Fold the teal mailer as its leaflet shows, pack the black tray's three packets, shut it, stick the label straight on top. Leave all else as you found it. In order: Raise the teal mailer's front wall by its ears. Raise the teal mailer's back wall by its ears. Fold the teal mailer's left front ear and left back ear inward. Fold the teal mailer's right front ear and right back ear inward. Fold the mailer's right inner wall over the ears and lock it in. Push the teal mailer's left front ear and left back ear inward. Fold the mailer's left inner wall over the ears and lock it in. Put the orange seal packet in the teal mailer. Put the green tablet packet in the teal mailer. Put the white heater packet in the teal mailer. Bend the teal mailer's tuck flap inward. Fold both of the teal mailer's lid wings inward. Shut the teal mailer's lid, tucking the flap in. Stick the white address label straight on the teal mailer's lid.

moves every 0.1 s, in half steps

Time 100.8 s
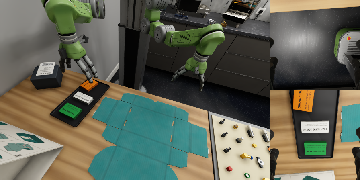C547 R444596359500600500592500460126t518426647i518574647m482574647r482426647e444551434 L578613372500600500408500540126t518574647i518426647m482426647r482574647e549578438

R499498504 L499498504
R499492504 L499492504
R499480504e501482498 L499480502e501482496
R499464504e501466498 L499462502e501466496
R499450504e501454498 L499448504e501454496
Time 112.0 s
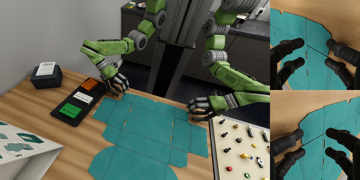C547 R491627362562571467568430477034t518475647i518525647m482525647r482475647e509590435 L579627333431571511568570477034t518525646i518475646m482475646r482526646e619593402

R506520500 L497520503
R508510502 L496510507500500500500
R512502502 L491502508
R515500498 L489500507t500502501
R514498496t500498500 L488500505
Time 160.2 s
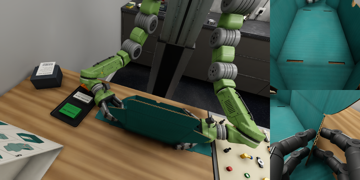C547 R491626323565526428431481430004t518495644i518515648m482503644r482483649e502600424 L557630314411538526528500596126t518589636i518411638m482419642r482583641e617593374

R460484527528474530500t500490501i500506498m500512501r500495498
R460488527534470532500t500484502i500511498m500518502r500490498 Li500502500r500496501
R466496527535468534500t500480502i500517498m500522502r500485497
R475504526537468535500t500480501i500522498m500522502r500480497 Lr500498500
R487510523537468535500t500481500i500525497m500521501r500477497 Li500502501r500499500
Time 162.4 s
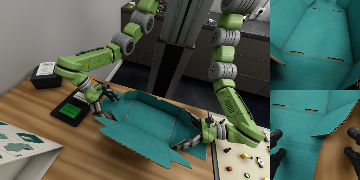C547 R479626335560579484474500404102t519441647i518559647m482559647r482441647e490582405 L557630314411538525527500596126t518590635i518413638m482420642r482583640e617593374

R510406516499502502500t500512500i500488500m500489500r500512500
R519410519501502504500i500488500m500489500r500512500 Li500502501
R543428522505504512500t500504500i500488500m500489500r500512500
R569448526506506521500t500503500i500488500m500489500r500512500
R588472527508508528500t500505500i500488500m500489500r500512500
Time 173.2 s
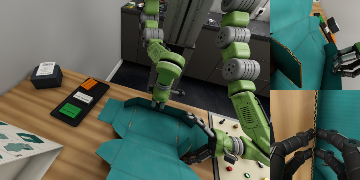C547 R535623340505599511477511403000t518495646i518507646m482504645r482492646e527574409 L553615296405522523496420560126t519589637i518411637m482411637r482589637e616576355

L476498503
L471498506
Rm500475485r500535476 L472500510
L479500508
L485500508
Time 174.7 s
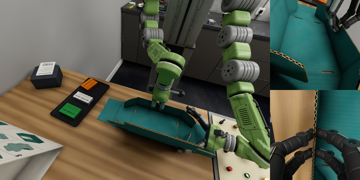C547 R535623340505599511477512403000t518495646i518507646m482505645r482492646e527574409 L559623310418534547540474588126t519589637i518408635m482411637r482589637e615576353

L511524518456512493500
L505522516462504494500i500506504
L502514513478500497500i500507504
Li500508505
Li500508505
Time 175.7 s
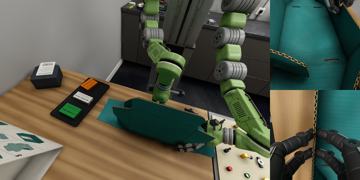C547 R535623340505599511477511403000t518495646i518507646m482505645r482492646e527574409 L561627312421547539542494591126t519589637i518411637m482411637r482589637e615585363

L502506507483490488500
L501502509482486478500
L498498508484486470500
Rt500521488i500467478r500535475 L497498503487488467500
L498498499491492470500i500505503
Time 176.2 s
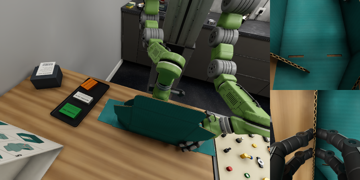C547 R535623340505599511478512403000t518495646i518507646m482505645r482493645e527574409 L562629313429567524532500595126t519589637i518412638m482411637r482589637e614591375

L499498497493496475500
Re500504500 L498498499495498482500i500504502e489504501
L499498502
Li500503502
Li500503501
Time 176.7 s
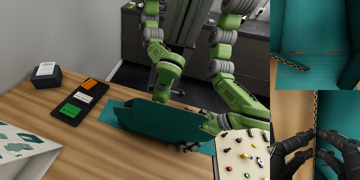C547 R535623340505599511478512403000t518495646i518507645m482505645r482493645e527573409 L562629312438576520530500595126t519589637i518412638m482411637r482589637e612591376

hold
Li500503501m500505504r500495504
Lm500513507r500487507
Lm500514507r500486507
L497498501m500514506r500486506
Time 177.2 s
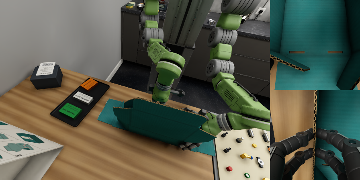C547 R535623340505599511478512403000t518495646i518507645m482505645r482493645e527573409 L562629312439576520531500595126t519589637i518412637m482423643r482578643e612591375

Li500503502m500512504r500489504
Lm500509503r500491503
Lm500507502r500490503
Lm500506501r500488503
Lr500488503
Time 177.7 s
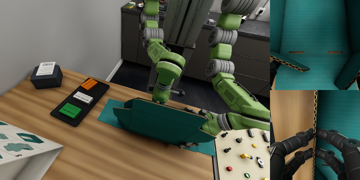C547 R535623340505599511477511403000t518495646i518507645m482505645r482493645e527573409 L562629312438576520530499595126t519589637i518411637m482435647r482571645e612591375

hold
Lr500490503
Li500504503
hold
L497500501
L497504503
L498508508496500501500
R500512506 L498514508
R501510509 L498518506
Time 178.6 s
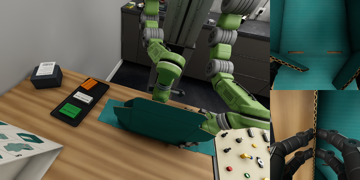C547 R535623340505599511477511403000t518495646i518507645m482505645r482493645e527573409 L562630313438576519530501595126t519589637i518410637m482437647r482568647e613592377

R501506511 L497516503r500494502
R501502509 L496518505
R500500506
Lm500500499r500492502
Lr500495502
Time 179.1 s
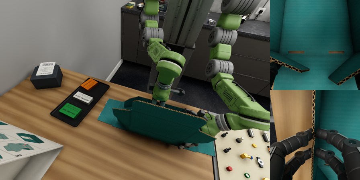C547 R535623341505599511477512403000t518495646i518507646m482505645r482493645e528573410 L562630312438576519530501595126t519589637i518410637m482438647r482569646e612592376

hold
hold
L500516508
Rt500516491i500474485m500480490r500528483
Rt500506497i500490496m500493497r500510495
R499496502t500499500i500500501m500501500r500499500 L500516508501502498500
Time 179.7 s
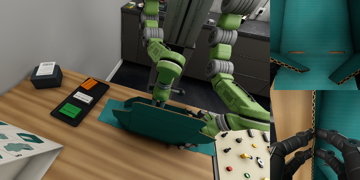C547 R535623341505599511477512403000t519494646i518508646m482506645r482492646e528573410 L562630312438576519530501595126t519590636i518410636m482438646r482569646e612592376

R499492502t500499500i500501500r500499500
R497480501t500499500i500501500m500501500r500499500 L500514508503500499500m500500501
R493444502t500498499i500501499m500501499r500499499 Lm500500502
R482412503499500497500t500494499i500505499m500505499r500495499 Lm500502503
R450418505495502490500t500488500i500511500m500512500r500487500 Lm500502502
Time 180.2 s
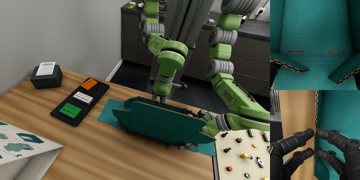C547 R534615341505599511478512403002t519491646i518510646m482508645r482490646e527566410 L562630312438576519530501595126t519589636i518410636m482437647r482569647e612592376

R414446507491504481500t500484501i500516501m500517502r500483501 Lr500496501
R391476506489504474500t500482501i500519501m500520502r500481501
R384496504488506471500t500482500i500520500m500520500r500481500
R384504504488506471500t500482500i500520500m500520500r500481500
R384506504487506473500t500482500i500519500m500519500r500481500
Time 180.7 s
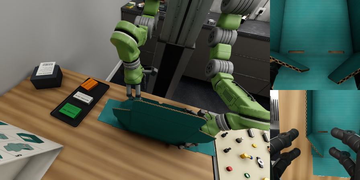C547 R511605342525597501476507403051t519467647i518533647m482532647r482466647e514563414 L562630312438576518530501596126t519589636i518410637m482437647r482568647e612592376

R386514504486506471500t500482500i500519500m500519500r500481500
R391526500484506470500t500482500i500519500m500519500r500481500
R404550491483506467500i500512500r500488500
R427576486485508468500
R461596484489506476500
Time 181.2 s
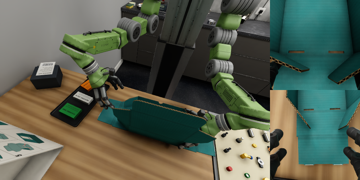C547 R482615341554583485471502404102t519441647i518559647m482559647r482440647e495568411 L562630312438576518530501596126t519590636i518410637m482438647r482568647e612592376

R492598485492504487500
R507566492
R508526496
hold
hold
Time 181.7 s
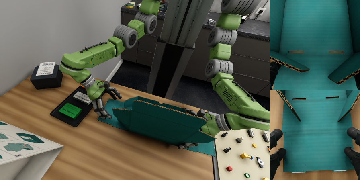C547 R481629339559579481470500405103t519441647i518559647m482560647r482440647e493575410 L562630312438576518530501596126t519590636i518410637m482438647r482569647e612592377

hold
hold
hold
R503500499
hold
R501500498
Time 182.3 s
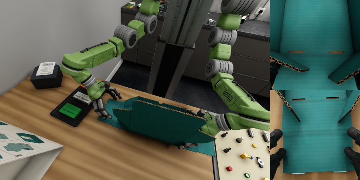C547 R481629338559579481470500405103t519441647i518559647m482560647r482440647e493575410 L562630312438576518530501596126t519590636i518410637m482438647r482569647e612592376

hold
hold
R523504486500498500500t500502500m500499500r500501500 L498516508
R546506472500496500500t500506501i500494501m500493501r500507501
R556504474500496500500t500501500i500500499m500499500r500501500 L496516507
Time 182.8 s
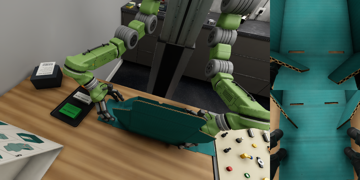C547 R486630335559579482471500404100t519443647i518559647m482558647r482441647e495575408 L562630312438576518530501596126t519590636i518410637m482438647r482569647e612592376

R553500483t500502500i500498500m500498500r500502500 L495516509
R552500489t500505500i500494501m500493501r500507501
R551500491t500499499i500501499m500501499r500499499 L493516508
R547500491t500497499
R543500490t500494499m500505499
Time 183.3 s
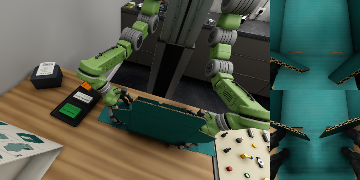C547 R499630332559579483472500404096t518444646i518556647m482555647r482444647e501577409 L562630312438577518529501596126t519590636i518410637m482438647r482569646e612592377

R544500486t500496500i500503500
R548500486i500504500r500499500
R548500488t501498500
R541500490
R523500493
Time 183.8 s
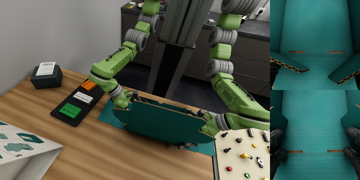C547 R511630328559579483472500404101t518441646i518558647m482558647r482442646e506578409 L562630312438576518530501596126t518590636i518410637m482438647r482569646e612592377

R507500498
hold
Rt500499500
hold
hold
R497500501t500500501
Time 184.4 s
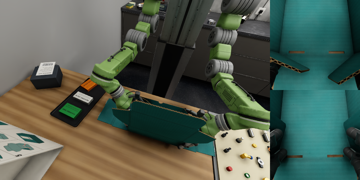C547 R512630328559579483472500404102t519441647i518558647m482558647r482442646e507578409 L562630312438576518530501596126t518590636i518410637m482438647r482569646e612592376

Rt500501500
Ri500501499
R497500501
hold
hold
Rt500498500
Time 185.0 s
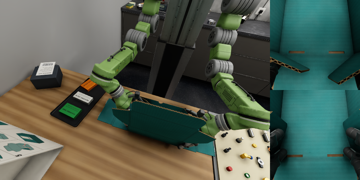C547 R512630328559579483472500404099t519443647i518557646m482558647r482442646e507578409 L562630312438576518530501596126t518590636i518410637m482438647r482569646e612592376

R472496508t500495500i500506500m500503500r500497500
R428486522t500494500e469494499 Le498500499
R396478531505508497500t500494499i500506499
R387476532516520495500i500504499
R403476529530538491500t500501500i500499500
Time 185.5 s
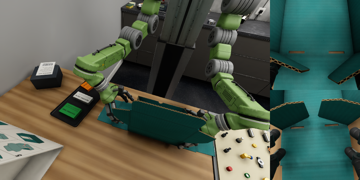C547 R493626334560578483465505406111t519436646i518564646m482560647r482439647e498574409 L562630312438576518530501596126t518590636i518410637m482437647r482569646e612592377

R431478518546558487500
R454484513555570484500i500497501
R465484510558574482500t500501500e477474493 Le499500497
R467484511558574482500e478486495
R467486511558574482500e480494498 Le498498499
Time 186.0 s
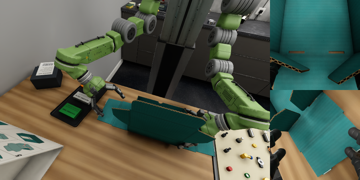C547 R481621337561577483428545448107t519439647i518561647m482560647r482439647e490566407 L562630312438576518530501595126t519590636i518410637m482438647r482569646e612592377

R465486510558574482500e480494498
R465486510558574482500e478490497
R474488509545558485500e484494499
R489494503523528493500e492500500 Le499502497
hold
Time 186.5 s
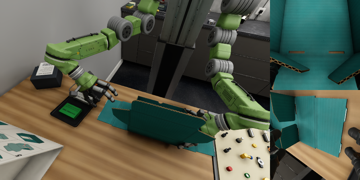C547 R472618340562576482427565521106t519439646i518561647m482560647r482439647e486564407 L562630312438576518530501595126t518590636i518410637m482437647r482569646e612592377

R500500500500500500500
hold
R502502501499500504500t500505500i500495500m500495500r500506500
R504508499501500509500t500511500i500489500m500489500r500511500
R504516501503500511500t500511500i500488500m500488500r500512500
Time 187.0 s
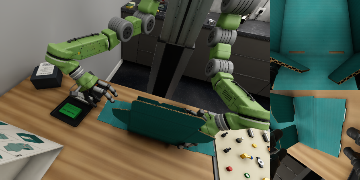C547 R473619340560578482425563522097t519444646i518557647m482556647r482444647e487565408 L562630312438576518530501595126t518590636i518410637m482438647r482569646e612591377

R500520500503500511500t500508500i500488500m500488500r500512500
R499522502503500511500t500505500i500488500m500488500r500512500
R497520501503500511500t500504500i500488500m500488500r500512500
R497520503503500509500t500506500i500488500m500488500r500512500
R495520503503500509500t500508500i500488500m500488500r500512500
